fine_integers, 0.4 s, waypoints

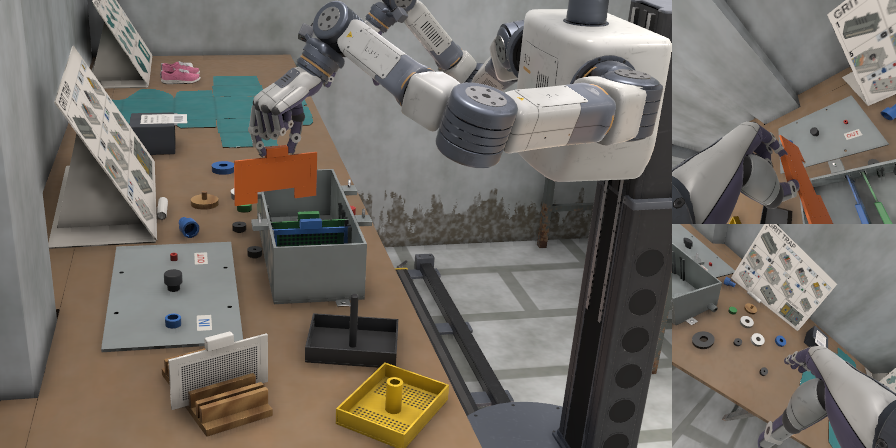R 380 -482 217, 0 0 -100, 100 0 0, 96, tips 15 -12 123, 21 106 124, 4 106 125, -13 107 122, -28 104 102. L 627 109 264, 1 0 -100, -97 -25 -1, 21, tips 15 -21 124, 15 -70 125, 7 -45 62, -10 -42 56, -22 -42 51. Base. Camera 792 1525 752, -17 -90 -40, -98 18 3
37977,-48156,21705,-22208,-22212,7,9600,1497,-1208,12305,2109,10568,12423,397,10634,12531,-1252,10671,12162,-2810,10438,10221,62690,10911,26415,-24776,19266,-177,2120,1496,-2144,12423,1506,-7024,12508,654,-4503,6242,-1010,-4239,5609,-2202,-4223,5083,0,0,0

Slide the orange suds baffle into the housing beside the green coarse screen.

37977,-48148,21735,-22210,-22215,0,9600,1492,-1200,12307,2112,10562,12425,393,10631,12533,-1256,10666,12164,-2812,10435,10223,55491,-2011,21022,-24229,19945,-67,569,1702,-4657,11724,1816,-4482,11724,657,-4423,6295,-1058,-4191,5671,-2165,-4224,5070,1,10,-1
